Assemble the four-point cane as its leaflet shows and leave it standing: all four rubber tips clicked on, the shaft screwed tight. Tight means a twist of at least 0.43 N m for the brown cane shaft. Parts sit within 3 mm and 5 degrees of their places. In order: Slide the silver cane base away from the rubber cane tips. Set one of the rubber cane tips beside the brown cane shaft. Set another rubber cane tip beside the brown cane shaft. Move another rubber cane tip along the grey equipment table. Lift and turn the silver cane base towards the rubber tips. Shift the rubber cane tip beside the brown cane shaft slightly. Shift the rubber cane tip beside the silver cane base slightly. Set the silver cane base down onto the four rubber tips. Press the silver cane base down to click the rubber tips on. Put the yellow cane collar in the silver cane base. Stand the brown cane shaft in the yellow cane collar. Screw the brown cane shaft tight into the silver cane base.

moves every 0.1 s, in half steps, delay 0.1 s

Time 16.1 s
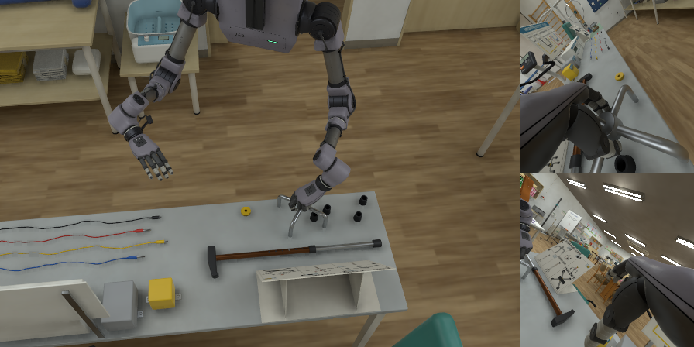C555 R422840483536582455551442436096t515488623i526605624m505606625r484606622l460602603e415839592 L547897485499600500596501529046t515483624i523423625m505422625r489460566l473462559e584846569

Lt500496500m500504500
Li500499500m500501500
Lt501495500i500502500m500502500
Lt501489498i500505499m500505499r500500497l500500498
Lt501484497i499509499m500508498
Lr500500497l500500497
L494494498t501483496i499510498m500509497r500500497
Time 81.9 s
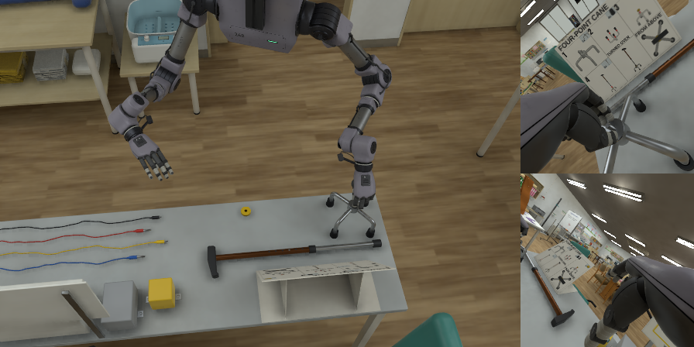C555 R422840483536582455551442436096t515488623i526605624m505606625r484606622l460602603e415839592 L594886482500600499498501600016t515470624i522439626m505438626r489460566l473462559e617828585

Lt500498500i500500499m500501500r500500501l500500501
L500506500t500497500i500501500m500502500r500500499l500500499
L500520502t500493498i500503499m500504499r500500498l500500498
L500528504t500502501i500498501m500499501r500500501l500499500
L502530508m500498501r500500501l500500501
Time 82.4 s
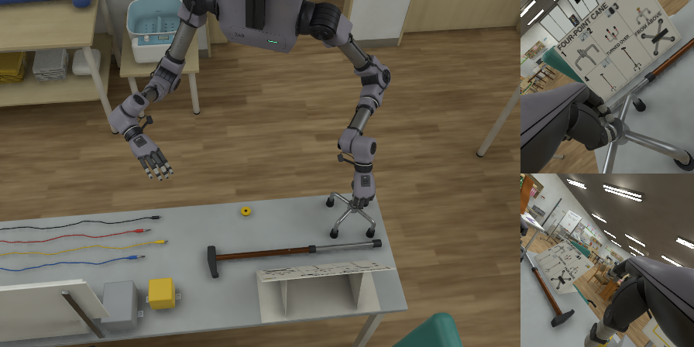C555 R422840483536582455551442436096t515488623i526605624m505606625r484606622l460602603e415839592 L594888482500600499498501600008t515464623i521442624m505441624r489460565l473462558e616829585

L504534506t500505502
L502534504
L504536506t499505502i500497501m500498501
L511540513i500497501
L511542519t499504502i500497501
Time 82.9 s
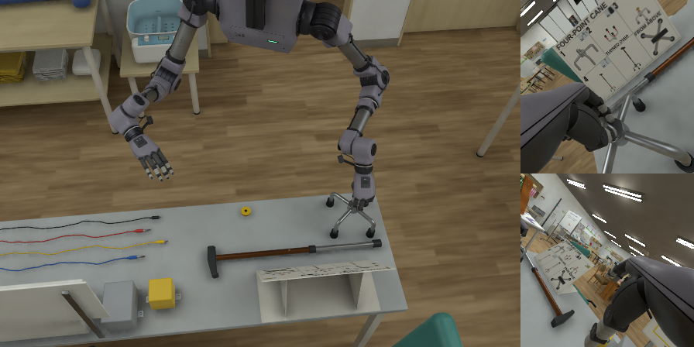C555 R422840483536582455551442436096t515488623i526605624m505606625r484606622l460602603e415839592 L594888481500600499499501600011t516466624i522440625m505440625r489460566l473462559e615830585

L510546525502498498500i500496501m500498501
L504546526m500498500
L497546522t497506502
L493542516
L491538509t496508502
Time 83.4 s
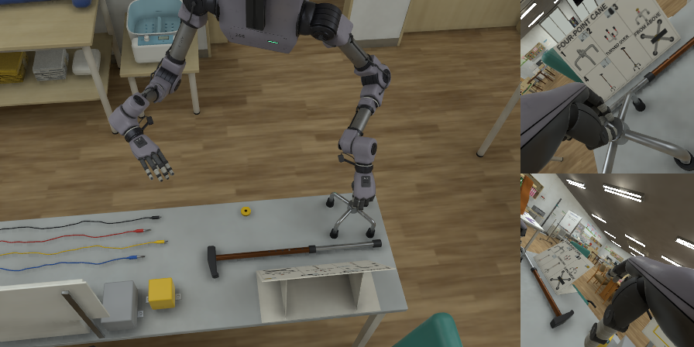C555 R423840483536582455551442436096t515488623i526605624m505606625r484606622l460602603e415839592 L595888482500600498499502600012t517464624i522438625m505438625r489460566l473462559e616829586

L495538508m500501500
L505542514t499508502
L509536515
L507522512t501508503
L504508508
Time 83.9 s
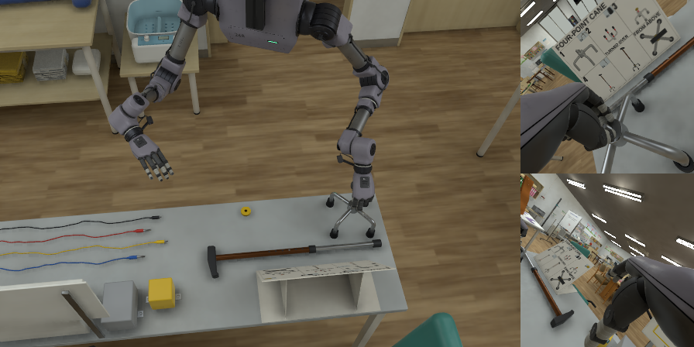C555 R422840483536582455551442436096t515488623i526605624m505606625r484606622l460602603e415839592 L594888481500600499498501600012t513466624i522439625m505439625r489460566l473462559e615830585

L502496504t501509502
L500490502t501509502i500499500
Lt501501500i500502499
L500496498t500495498
Lt500494498
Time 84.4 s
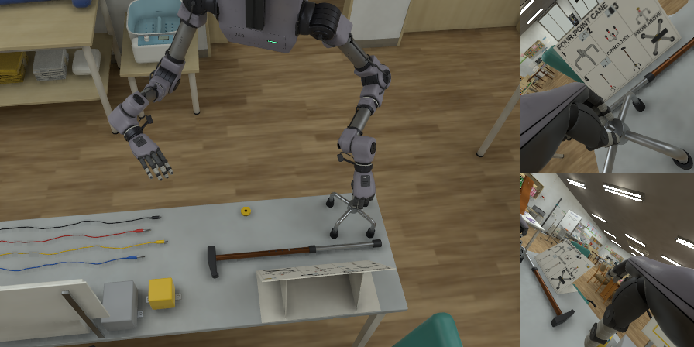C555 R422840483536582455551442436096t515488623i526605624m505606625r484606622l460602603e415839592 L594886482500600500498500600020t515473626i522438625m505439625r489460566l473462559e616829584

Lt500496499
Lt500502500i500497500m500497500
Lt500506500i501494500m500493500
Lt500509500i501491500m500490500
Lt500510500i501489500m500489500
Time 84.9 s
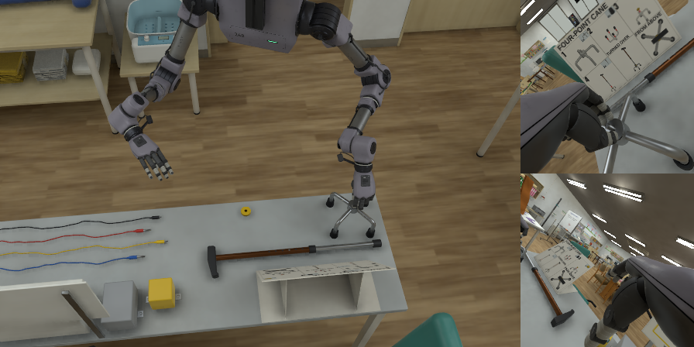C555 R422840483536582455551442436096t515488623i526605624m505606625r484606622l460602603e415839592 L594886482500600500498500600026t515474625i522433625m505432625r489460566l473462559e616829584

Lt500511500i501489500m500489500
Lt500511500i501490500m500490500
hold
hold
hold
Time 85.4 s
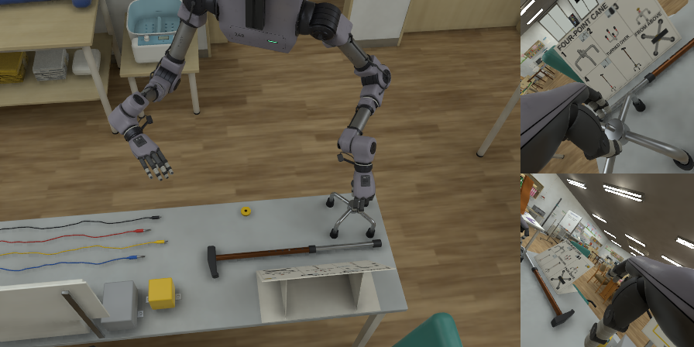C555 R422840483536582455551442436096t515488623i526605624m505606625r484606622l460602603e415839592 L594886482500600500498500600053t515487625i524420625m505419625r489460566l473462559e616829584

Li500499500
L500510500
L502528500
L500538500
L500538500
L500528498
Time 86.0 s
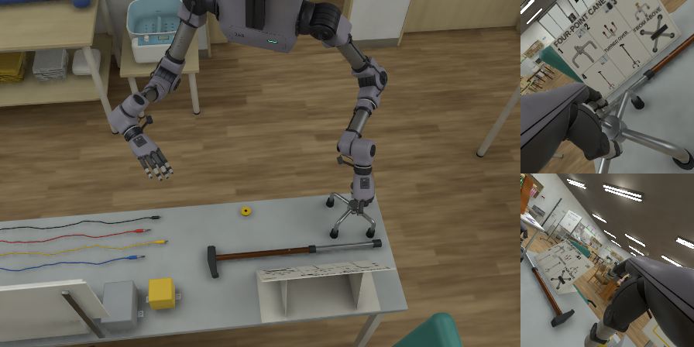C555 R422840483536582455551443436096t515488623i526605624m505606625r484606622l460602603e415839592 L594892482500600500498500600054t515488625i524419625m505419625r489460566l473462559e611833585

L500514500
hold
hold
Lt500496500i500504500m500503500
Lt500495500i500505500m500505500
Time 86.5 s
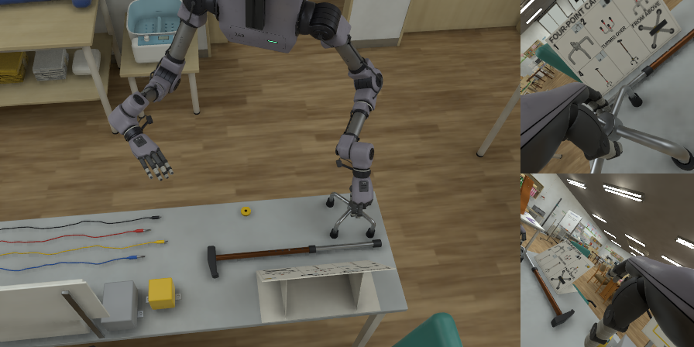C555 R422840483536582455551442436096t515488623i526605624m505606625r484606622l460602603e415839592 L594895481500600500498500600053t515487625i524419625m505419625r489460566l473462559e610834585

Lt500495500i500505500m500505500
Lt500495500i500505500m500505500
Lt500496500i500504500m500505500
Lt500496500i500499500m500505500
Lt500497499i500501500m500501499
Lt501490498i500505500m500503499r500500498l500500498
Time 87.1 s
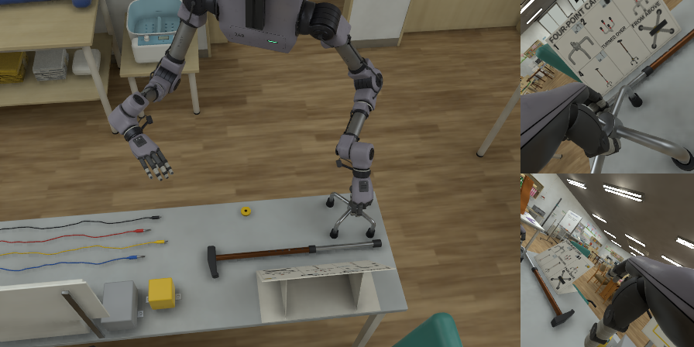C555 R422840483536582455551442436096t515488623i526605624m505606625r484606622l460602603e415839592 L594895481500600500498500600042t515482625i523424625m505426626r489460566l473462559e610834585

Lt501484497i499509499m500506498r500500497
Lt501483497m500508498r500500497l500500497
L500496500t501482496i499509498m500509497r500500497
L502492498i499509498r500500497l500500498
L502486498r500500497l500500498
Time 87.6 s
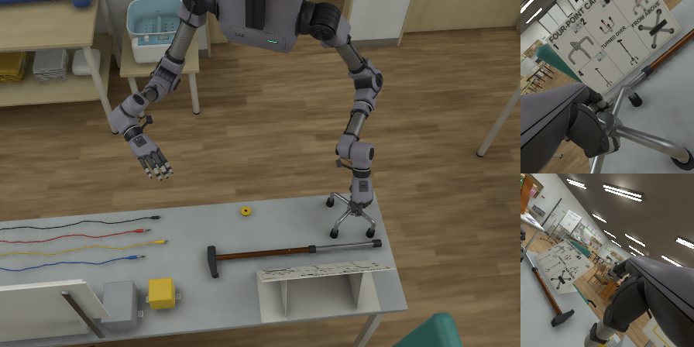C555 R422840483536582455551443436096t515488623i526605624m505606625r484606622l460602603e415839592 L594895482500600500498500600039t515480624i523426625m505426625r489460561l473462556e610834585

L500482498m500509498r500500497l500500498
L500484500
Lr500499498l500499498
L500494500
hold
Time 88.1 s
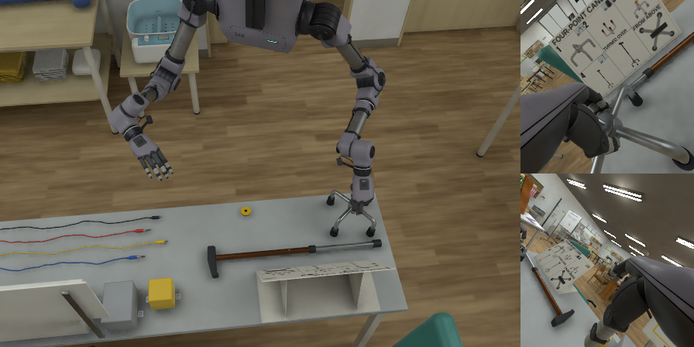C555 R422840483536582455551443436096t515488623i526605624m505606625r484606622l460602603e415839592 L594892482500600500498500600039t514480624i523427625m505427625r488459558l473462553e612832585

L500496498r500499498l500499498
hold
hold
hold
L500504500
L500510500
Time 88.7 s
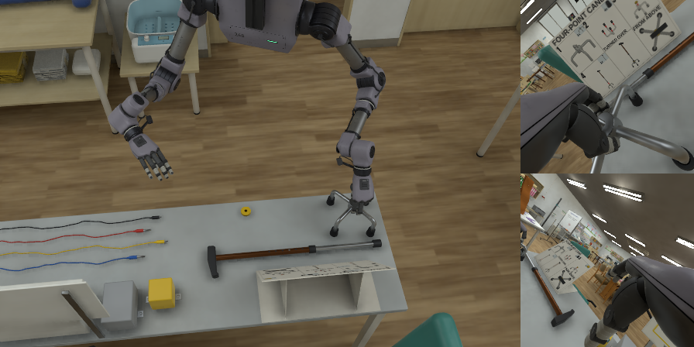C555 R422840483536582455551443436096t515488623i526605624m505606625r484606622l460602603e415839592 L594892482500600500498500600039t514480624i523427625m505427625r488458556l472461551e612832585

L500514500
L502512498
hold
hold
hold
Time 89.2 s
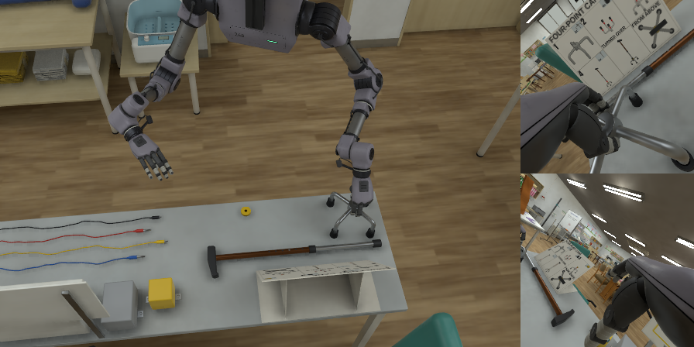C555 R422840483536582455551443436096t515488623i526605624m505606625r484606622l460602603e415839592 L594895481500600500498500600039t515480624i523427625m505427625r488458556l472460551e610834585

L500500500t502487498i500506499m500507498r500499500l500499500
Lt501495500i500502500m500502500
Lt500501500i500499500m500499500r500501500l500501500
Lr500501500l500501500
Li500499500m500499500
Lt500501500i500499500m500499500
Lt500503500i500497500m500497500
Lt500507500i501493500m500492500r500501503l500501502
Lt500509500i501489500m500490500r500501505l500501505
Lt500509500m500491500r500500507l500502505
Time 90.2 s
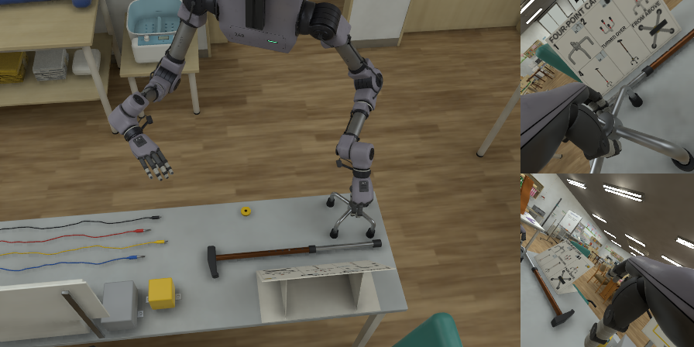C555 R422840483536582455551442436096t515488623i526605624m505606625r484606622l460602603e415839592 L594895481500600500498500600052t515487624i523420625m505420626r488459557l473462552e610834585

Lr500501506l500501505
Lr500501505l500500504
L500496500
L500472500
L496446500500502500500
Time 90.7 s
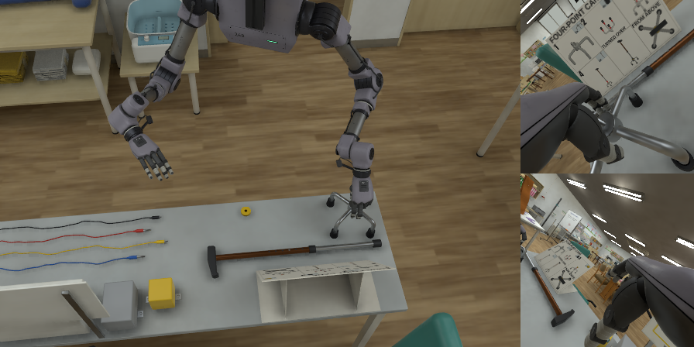C555 R422840483536582455551443436096t515488623i526605624m505606625r484606622l460602603e415839592 L594894482500600500498500600066t514494624i524413625m505413626r489460565l473462559e610834585

L478432499500510500500
L454438499500518500500
L430466500500526500500
L414492499500534500500
L408504500500536500500
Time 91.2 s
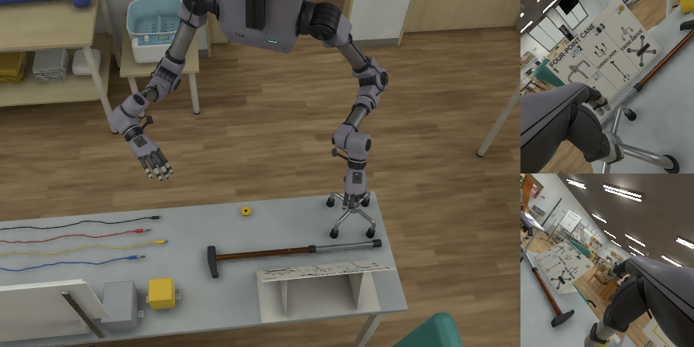C555 R422840483536582455551442436096t515488623i526605624m505606625r484606622l460602603e415839592 L583881481501600499513501599066t514494624i524413625m505413625r489460566l473462559e614831584

L410506500502536502500
L412508499502536500500
L410508500500538500500
L410506500500536502500
L410506500500536502500
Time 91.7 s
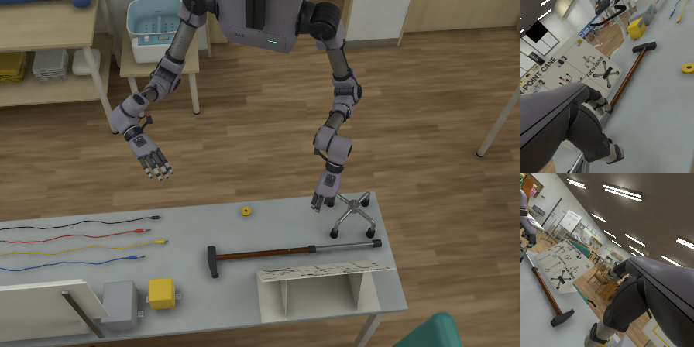C555 R422840483536582455551443436096t515488623i526605624m505606625r484606622l460602603e415839592 L559883481501600500546500589066t514494624i524413625m505413625r489460566l473462559e592844581

L410506500500536500500
L410508500500536500500
L410508500500536500500
L410506500500536500500
L410506500502536500500
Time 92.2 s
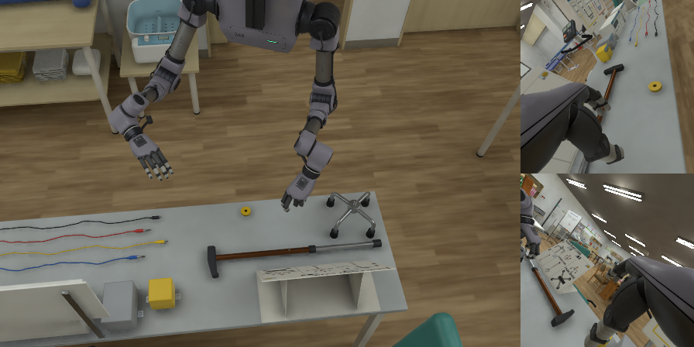C555 R422840483536582455551443436096t515488623i526605624m505606625r484606622l460602603e415839592 L532885481500600499574500567066t514494624i524413625m505413625r489460566l473462559e563850574

L408506500502536500500
L410506500500536502500
L418506499500534502500
L448504499500522500500
hold
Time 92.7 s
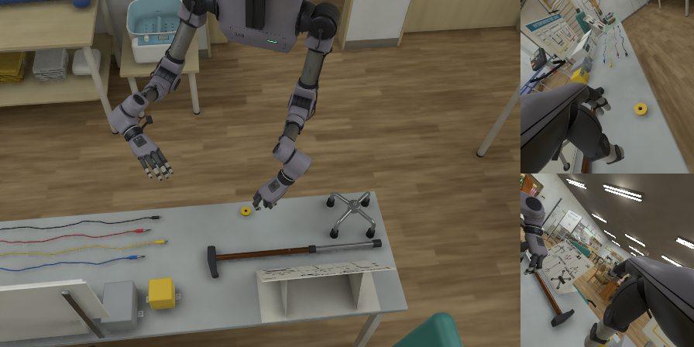C555 R422840483536582455551443436096t515488623i526605624m505606625r484606622l460602603e415839592 L511886481500600500591500542066t514494624i524413625m505413625r489460566l473462559e544848567

L500500502
hold
hold
B497492492
B491479481
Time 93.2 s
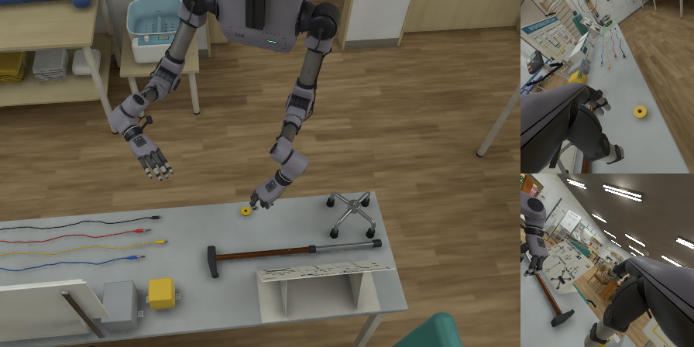C555 R422840483536582455551442436096t515488623i526605624m505606625r484606622l460602603e415839592 L511886481500600500591500542066t514494624i524413625m505413625r489460566l473462559e544848568

B487470474
B488471476
B494483486
hold
hold
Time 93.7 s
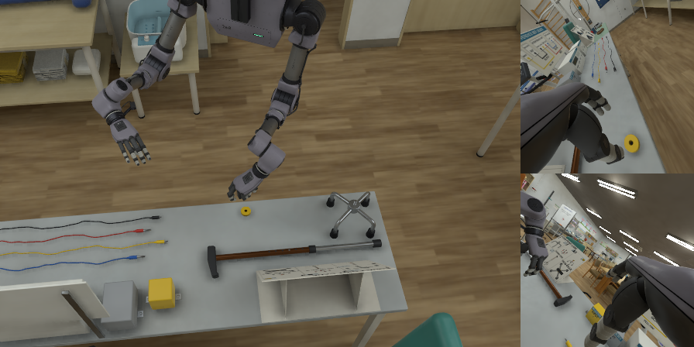C555 R402840499533582453546443433096t515488623i526605624m505606625r484606622l460602603e404839607 L491887490500600500594500535066t514494624i524413625m505413625r489460566l473462559e531848573

hold
hold
hold
hold
hold
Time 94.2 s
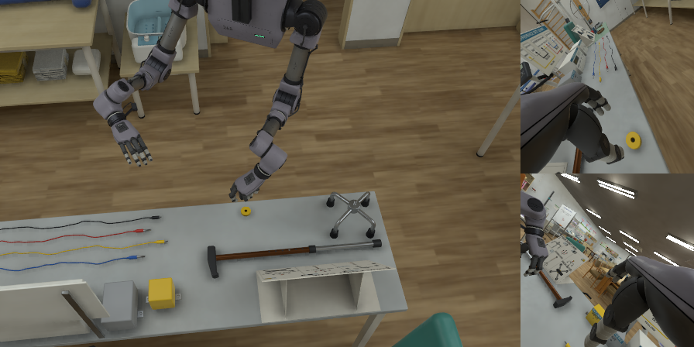C555 R404840497533582453547442433096t515488623i526605624m505606625r484606622l460602603e404839606 L492886489500600500594500535066t514494624i524413625m505413625r489460566l473462559e531848573

L500500500
hold
L500500500
R500508500e500508500 L500508500e500508500
R500522500e500522500 L500522500e500522500
R500540500e500536500 L500540500e500536500
R500550500e502544502 L500550500e500542502
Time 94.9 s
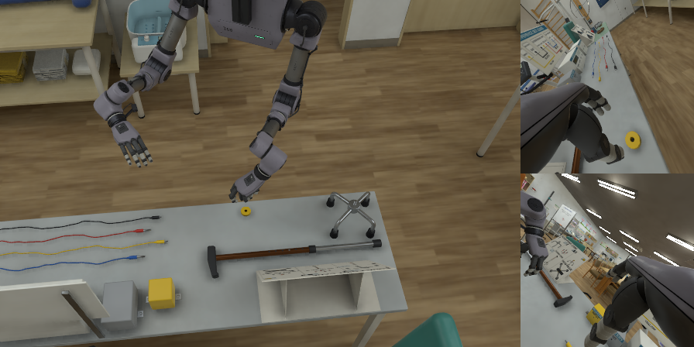C555 R403842498533582453547443433096t515488623i526605624m505606625r484606622l460602603e404841606 L492889489500600500594500535066t514494624i524413625m505413625r489460566l473462559e531850573

R500548500e502544502 L500548500e502542502
R500544500e502542502 L500544500e502542502
R500536500e500540500 L500536500e500542500
R500522500e498534498 L500522502e498536500
L500506500
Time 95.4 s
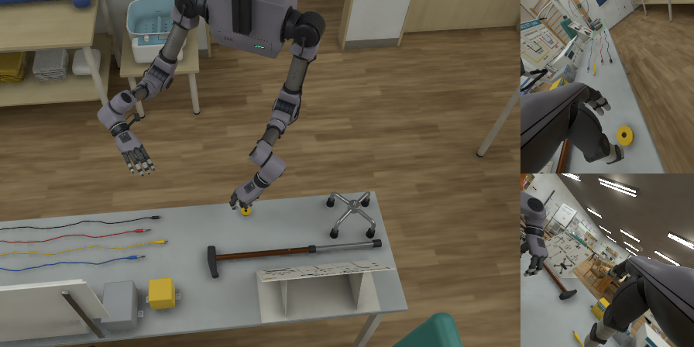C555 R403855498533582453546442433096t515488623i526605624m505606625r484606622l460602603e404852606 L492901489500600500594500535066t514494624i524413625m505413625r489460566l473462559e531861573

R500500500
hold
hold
L500502502
L500514500
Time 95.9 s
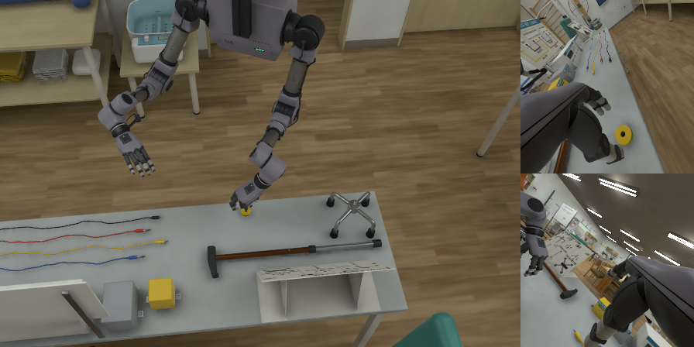C555 R404855498533582453547442433096t515488623i526605624m505606625r484606622l460602603e404854606 L492902489500600500594500535066t514494624i524413625m505413625r489460566l473462559e531863573

L500528500
L502536502
R500500500 L502534502
L500520502
hold
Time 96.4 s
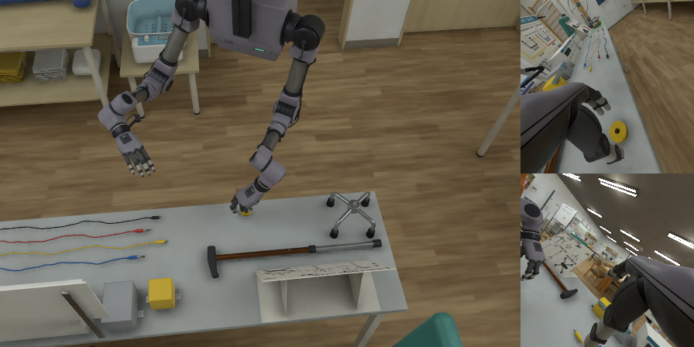C555 R404855498533582453547443433096t515488623i526605624m505606625r484606622l460602603e404854606 L492909489500600500594500535066t514494624i524413625m505413625r489460566l473462559e532863574

hold
L500500500
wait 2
L500514498t501497500i500504500m500504500
L500528498t501495500i500505500m500505500
L500534498i500505500m500505500
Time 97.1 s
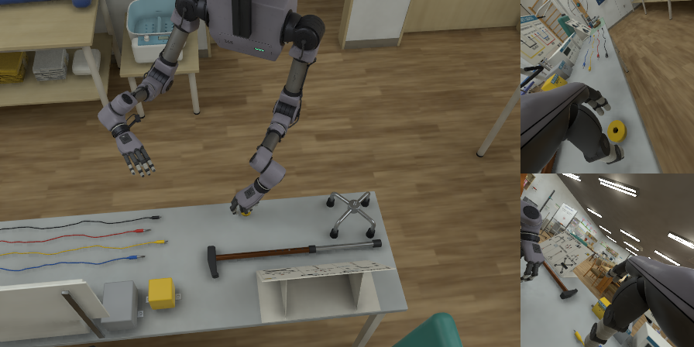C555 R404855498533582453547442433096t515488623i526605624m505606625r484606622l460602603e404854606 L492910489500600500594500535065t515494624i524414625m505414626r489460566l473462559e532863574

L500530500t500495500i500505500m500505500
L500518500t500496500i500505500m500505500
Lt500496500i500505500m500505500
Lt500496500i500505500m500505500
Lt500495500i500505500m500505500
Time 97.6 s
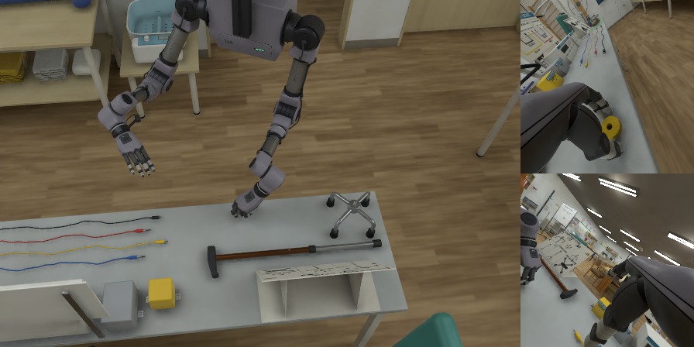C555 R403855497533582453547442433096t515488623i526605624m505606625r484606622l460602603e404854606 L492916489500600500594500535050t515488624i523422625m505422625r489460566l473462559e533863573

Li500505500m500505500
Lt500495500i500505500m500505500
Lt500495500i500505500m500505500
Lt500495500i499505500m500505500
Lt500495500i499506500m500505500
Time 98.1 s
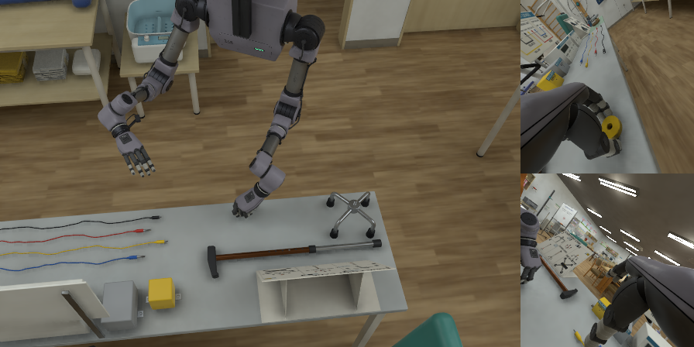C555 R404855497533582453547442433096t515488623i526605624m505606625r484606622l460602603e404854606 L492916489500600500594500535041t515484625i523428626m505429625r489460566l473462559e533863573

L500498502t500494500i499506500m500505500
L500472502t500499500i499506500m500502500
L500440502t500496499i500502499m500502499
L500414500t501488498i500505498m500504498r500499499l500500499
L506404498t501481496i499507498m500507497r500500497l500500497
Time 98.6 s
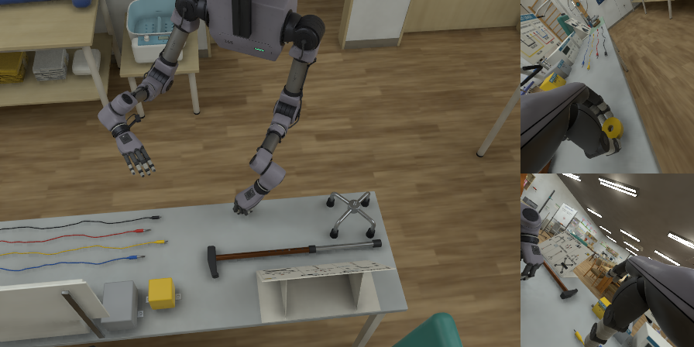C555 R404855498533582453547442433096t515488623i526605624m505606625r484606622l460602603e404854606 L492907489500600500594500535035t515483625i522432626m505434625r489460566l473462559e532863574

L532414496502506500500t501480496i499509498m500508497
L562432494502514500500i499510498m500509497r500500497
L588456493502520500500t502482496r500500497l500500498
L600476492502522500500l500500498
L606486491502522500500r500500497l500500498
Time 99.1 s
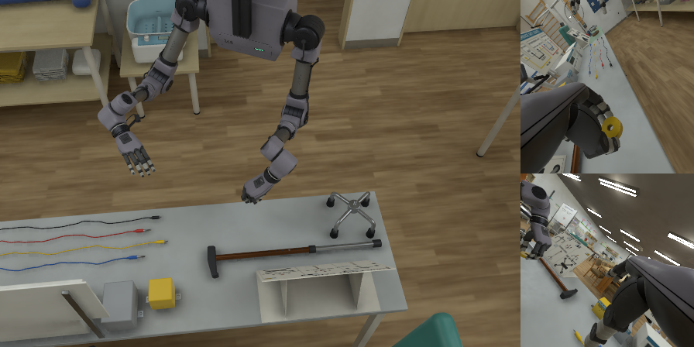C555 R404855498533582453547442433096t515488623i526605624m505606625r484606622l460602603e404854606 L506889488500600500597500525032t514481624i522433626m505434625r489460561l473462556e551863566

L606488491500522500500l500499498
L606486491500524502500r500499497l500499498
L606486491502524502500
L606486491502522500500i499510497r500499498l500499498
L604488492500522500500
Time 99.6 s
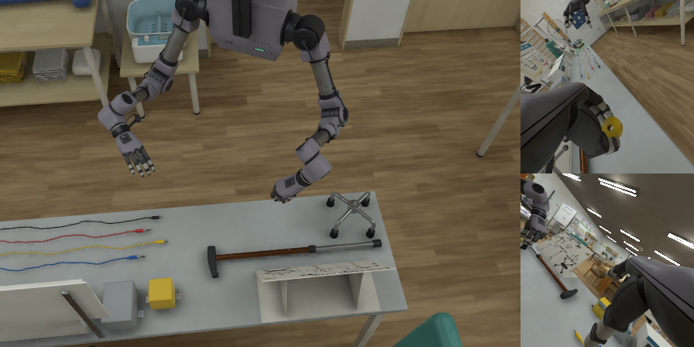C555 R404855498533582453547442433096t515488623i526605624m505606625r484606622l460602603e404854606 L534886486500600500600500504032t515480624i522432626m505434625r488459557l473461553e588850558

L604488494500522500500
L602486492500522500500r500498499l500499499
L604486492500522500500
L604486492502522500500
L606486491502524500500
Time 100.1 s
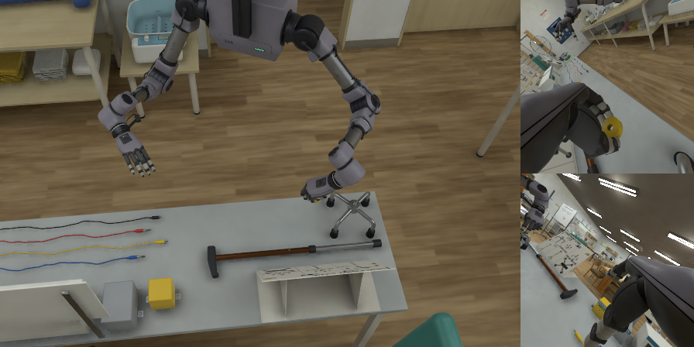C555 R403855498533582453547442433096t515488623i526605624m505606625r484606622l460602603e404854606 L562882484500600500599500483032t515481624i522433625m505434625r488457555l472460551e608831554

L602486492500524500500
L602486492500522500500
L600488494500522500500
L584500495500518498500
L560510496502514498500
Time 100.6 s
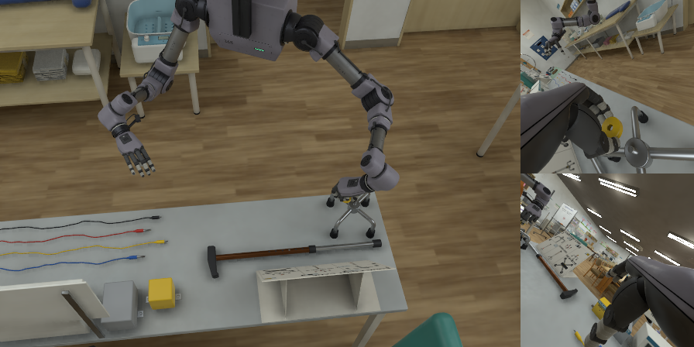C555 R404855498533582453547442433096t515488623i526605624m505606625r484606622l460602603e404854606 L589879482499600499593501463032t515481624i522433625m505434625r488457555l472460551e612822549

L528512498
hold
L500502500
hold
hold
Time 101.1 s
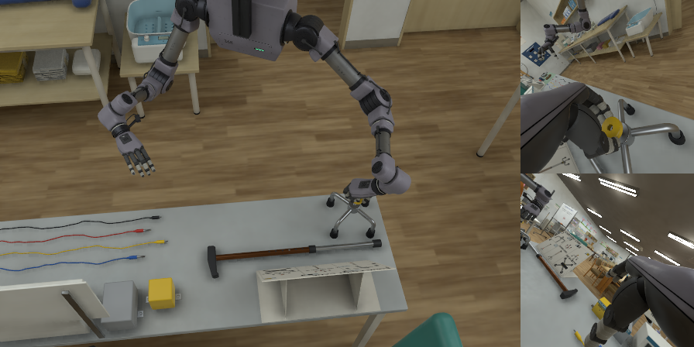C555 R404855498533582453547443433096t515488623i526605624m505606625r484606622l460602603e404854606 L595880482500600500591500459032t515481624i522433625m505434625r488457555l472460551e610823547

hold
Lt503481496
hold
L498500500
hold
hold
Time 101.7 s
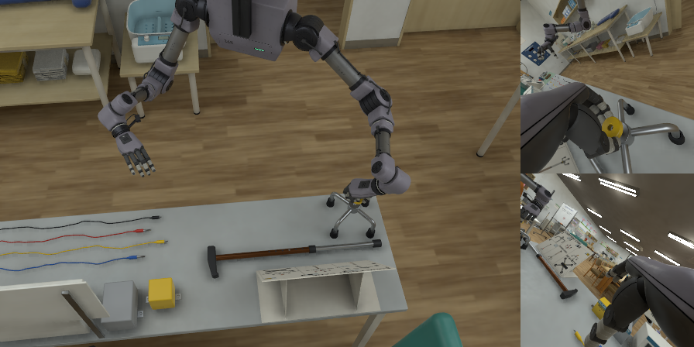C555 R404855498533582453547442433096t515488623i526605624m505606625r484606622l460602603e404854606 L595880482500600500591500459032t516481624i522433625m505434625r488457555l472460551e610823547

hold
L496504500
L492506500498500500500
L492506500
L498506500
L500510500
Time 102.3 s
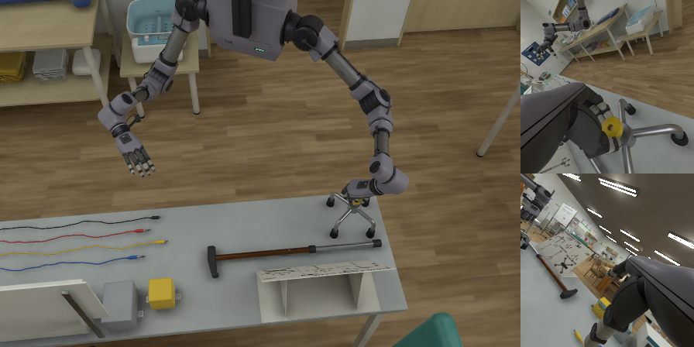C555 R404855498533582453547443433096t515488623i526605624m505606625r484606622l460602603e404854606 L593881482500600500591500459032t516481624i522433625m505434625r488457555l472460551e609824548

L500512500
L500516500
L500522500
L500524500
L500520500
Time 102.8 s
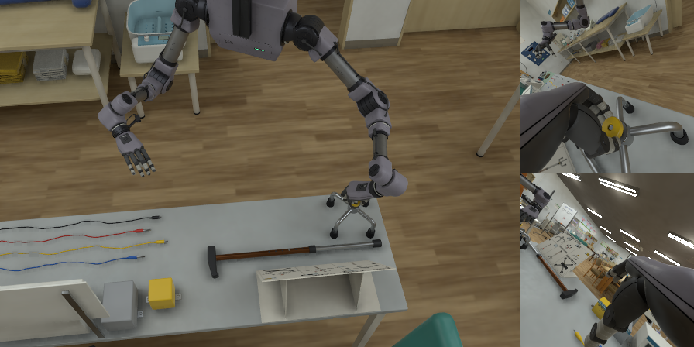C555 R404855498533582453547443433096t515488623i526605624m505606625r484606622l460602603e404854606 L594885482500600500591500459032t516481624i522433625m505434625r488457555l472460551e608826547

L500512500
hold
hold
Lt500486497i499507498m500506498
Lt500495499i500502499m500502499
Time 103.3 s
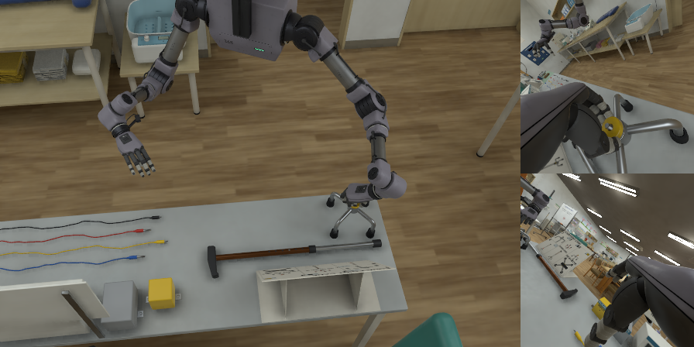C555 R404855498533582453547442433096t515488623i526605624m505606625r484606622l460602603e404854606 L594888482500600500591500459032t516481624i522433625m505434625r488457555l472460551e606828547

Lt500501500i500499500m500499500
hold
Lt501500500i500499500m500499500
Lt500501500i500499500m500499500
Lt500503500i500497500m500497500
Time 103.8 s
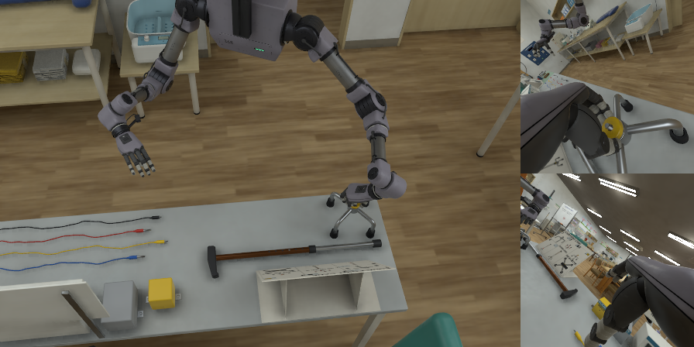C555 R404855498533582453547442433096t515488623i526605624m505606625r484606622l460602603e404854606 L594888482500600500591500459036t516483624i522431625m505432625r488457555l472460551e606828547

Lt500506500i501492500m500491500r500501503l500501502
Li501491500m500489500r500503506l501502505
Lt500502500r500503507l501502506
Lr500502506l500502505
Lt499498500r500500504l500501504
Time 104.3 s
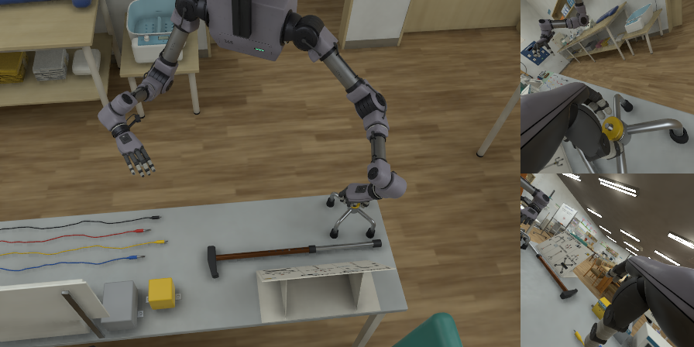C555 R404855498533582453547442433096t515488623i526605624m505606625r484606622l460602603e404854606 L594888482500600500591500459052t516488624i523421625m505421625r489460562l473462556e606828547

L498496500r500500503
L496472498500498500500
L492452495500492500500t500499500
L475464488500480500500
L457490481500468500500
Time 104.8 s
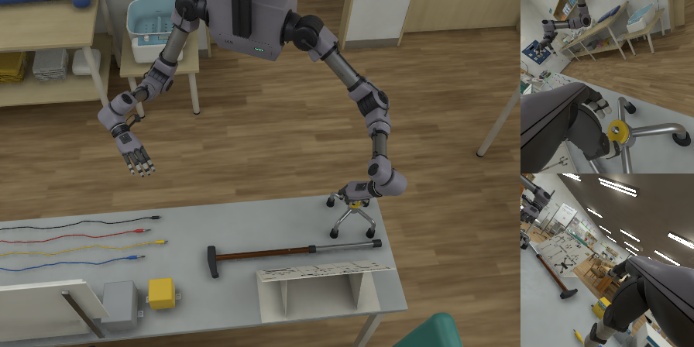C555 R403855498533582453547442433096t515488623i526605624m505606625r484606622l460602603e404854606 L592882481500600499592500462051t515486624i523421625m505421625r489460566l473463559e609825548

L444506475500462502500
L446512473500462502500
L448514473500460500500
L448514475498460500500
L446514475498462500500
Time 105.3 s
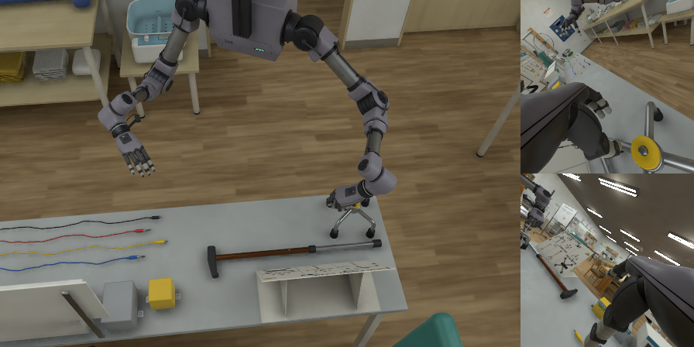C555 R404855498533582453547442433096t515488623i526605624m505606625r484606622l460602603e404854606 L580883475500600500600500494050t515486624i523421625m505421625r489460566l473463559e608828550

L446514473498462502500
L446512473498462502500
L448512475500462500500
L448514475500462500500
L446514473498462500500
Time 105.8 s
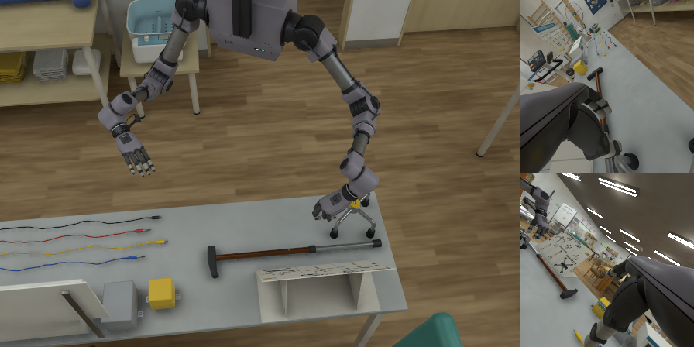C555 R404855498533582453547443433096t515488623i526605624m505606625r484606622l460602603e404854606 L564887467500600501595500532050t515486624i523421625m505421625r489460566l473463559e599838552

L446512473498462500500
L446512473498460500500
L448512475500462498500
L448514475500462498500
L446514475498462500500
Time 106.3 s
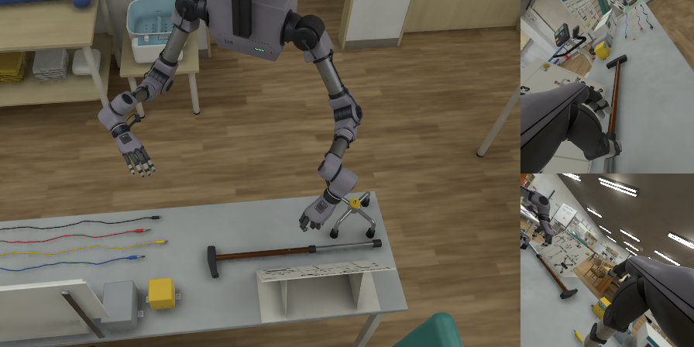C555 R404855498533582453547443433096t515488623i526605624m505606625r484606622l460602603e404854606 L550890460500600501577500564050t515486624i523421625m505421625r489460566l473463559e583850553

L446514473498462500500
L446514473500462498500
L446514473500462498500
L446514475500460498500
L446514475500460498500
